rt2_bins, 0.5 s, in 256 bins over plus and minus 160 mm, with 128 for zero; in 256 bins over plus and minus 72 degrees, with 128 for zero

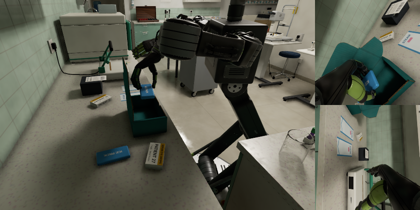R 480 -305 146, 64 -32 -70, 55 82 13, 96, tips 15 -12 123, 21 106 124, 4 106 125, -13 107 122, -28 104 102. L 399 185 153, -5 27 -96, -98 -18 0, 50, tips 16 -14 124, 21 -79 125, 4 -79 126, -12 -71 121, -28 -74 109. Base. Camera 306 881 464, 5 -86 -50, -100 -6 0

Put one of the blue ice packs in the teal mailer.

0 128 128 128 128 128 128 0 128 128 128 128 128 128 128 128 128 128 128 128 128 128 128 132 133 104 128 128 139 163 128 128 128 128 128 128 128 128 128 128 128 128 128 128 128 128 128 128
